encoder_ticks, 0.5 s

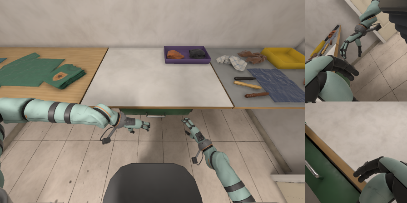R joints -21 25 -14 120 122 -8 -102, 375 -183 782, 69 32 -65, 59 28 76, 62, tips 12 2 104, 18 76 105, 3 76 106. L joints 71 65 -87 133 66 -30 18, 329 60 843, 2 -17 -99, -13 98 -17, 60, tips 13 -3 105, 18 -76 105, 3 -76 105. Torso joints 216. Base. Head 0 45. Camera 153 0 1329, 58 0 -81, 0 -100 0
1813,2332,1887,3416,3435,1952,883,62,12,2,104,18,76,105,3,76,106,2859,2793,1054,3563,2796,1707,2249,60,13,-3,105,18,-76,105,3,-76,105,216,0,0,2048,2047,2561

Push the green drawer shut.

1783,2387,1894,3454,3443,1947,913,62,12,2,104,18,77,106,3,76,106,2860,2793,1054,3563,2796,1707,2249,60,13,-3,105,18,-76,105,3,-76,105,216,0,0,2048,2046,2561
